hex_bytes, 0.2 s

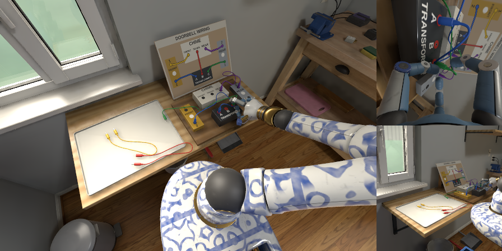R 226 604 515, -45 52 73, 7 -79 61, 32, tips 0 -9 129, 28 16 135, -28 16 135. Base. Camera 1538, 0 84 55, 100 0 0

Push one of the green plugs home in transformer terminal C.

8048167B79627917CDCBB80080080079F7D08028617C3802800800800
